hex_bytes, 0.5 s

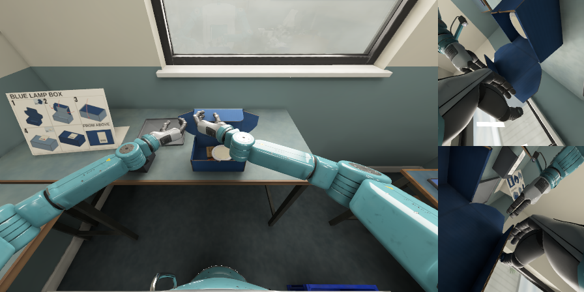R -41 334 491, -1 4 100, -100 0 -1, 32, tips 15 23 124, 22 71 126, 4 71 126. L -188 375 497, -9 4 100, -100 0 -9, 33, tips 15 -23 124, 21 -70 125, 4 -71 126. Base. Head 0 46. Camera 577, 0 72 69, 100 0 0

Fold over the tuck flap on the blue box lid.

9788018B07F6BE0803AC38008008007F07ED7F7800800800800800800800800800A97800800800800800800800800800800800800800800
